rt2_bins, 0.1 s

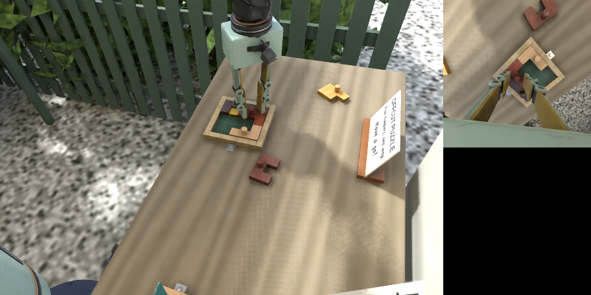R 679 -450 52, 0 0 -100, -61 79 0, 40. Camera 32 -636 675, 59 27 -76, 33 -94 -7

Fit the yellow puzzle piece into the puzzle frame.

0 128 128 133 128 128 128 197
